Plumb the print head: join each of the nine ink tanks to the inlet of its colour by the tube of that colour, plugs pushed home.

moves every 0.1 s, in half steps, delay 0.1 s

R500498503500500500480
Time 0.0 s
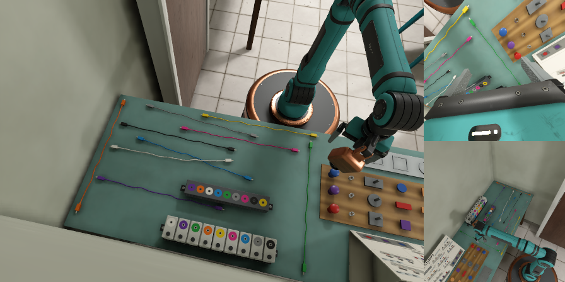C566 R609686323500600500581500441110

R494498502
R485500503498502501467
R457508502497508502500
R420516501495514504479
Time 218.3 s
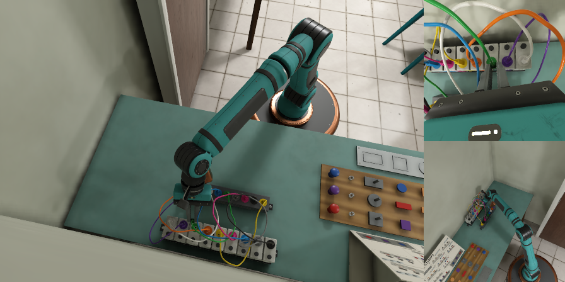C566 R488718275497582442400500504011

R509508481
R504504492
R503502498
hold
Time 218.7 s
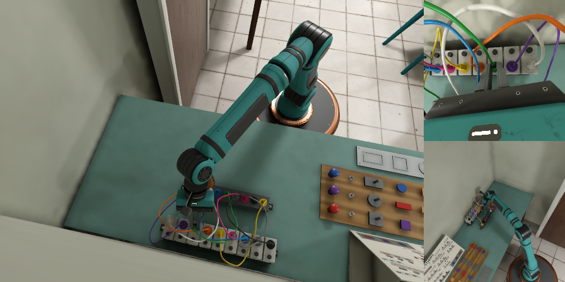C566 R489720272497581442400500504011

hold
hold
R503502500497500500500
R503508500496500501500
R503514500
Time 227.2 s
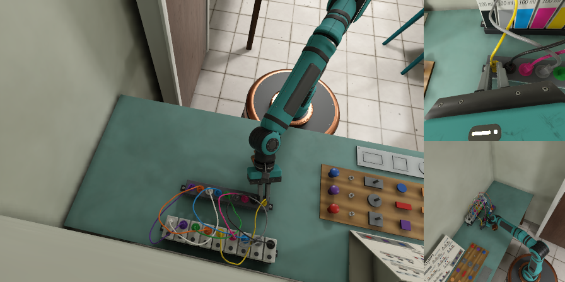C566 R551738296507572431400500490011

R502502503
R502496503
R501494504
hold
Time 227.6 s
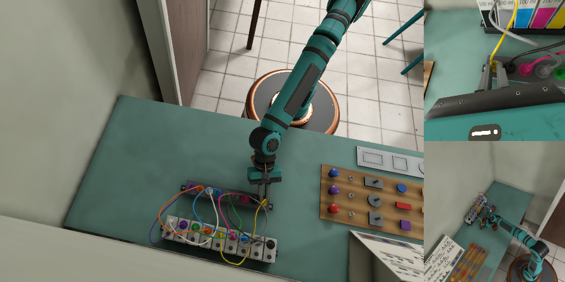C566 R551738296507573432400500490011

hold
R501494504500500500510
R501494504500500500509
hold
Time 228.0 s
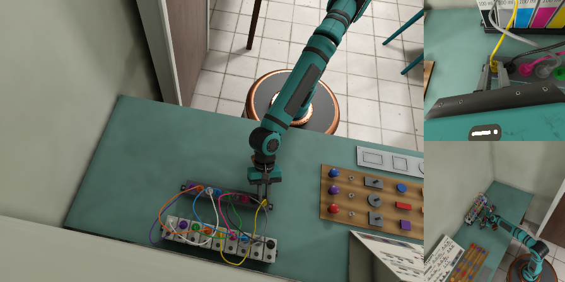C566 R551738296507573432400500490022

hold
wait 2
R501490512
R498474528
R491432566
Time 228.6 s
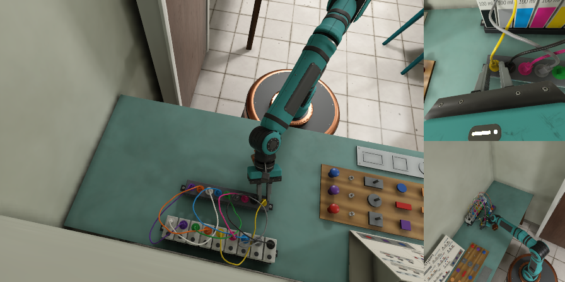C566 R551737296507573432400500490020

R480390598496500501500
R466360623489500498500
R454356632483500497500
R449374621480500497500
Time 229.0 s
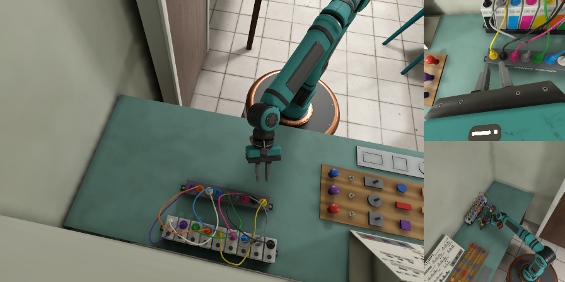C566 R547720312507570429401500490020

R452398604482500498519
R464432573484500499500
R477458546
R489480523
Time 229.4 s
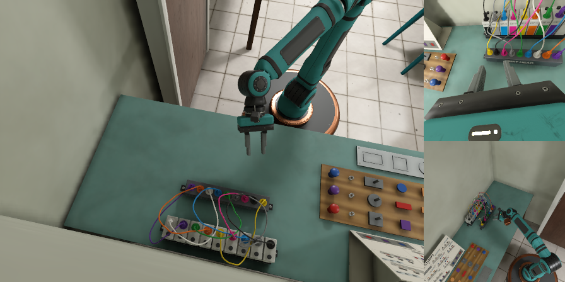C566 R540704329508563423401500490039

hold
hold
hold
hold
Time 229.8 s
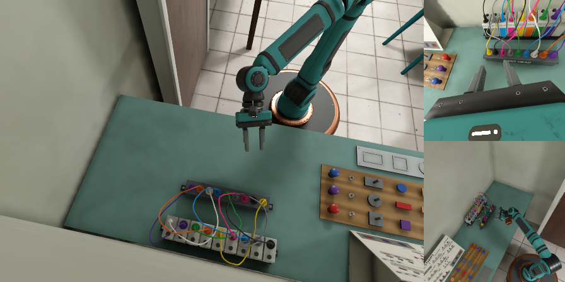C566 R539702331508562422401500490039

hold
hold
hold
hold
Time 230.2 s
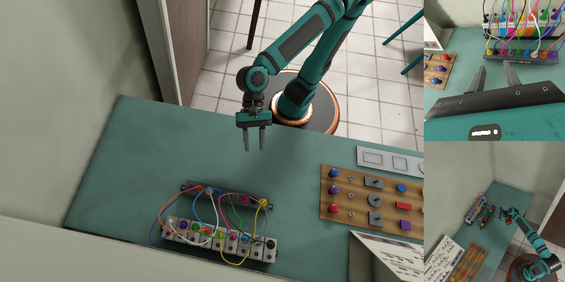C566 R539702331508562422401500490039

hold
hold
hold
hold
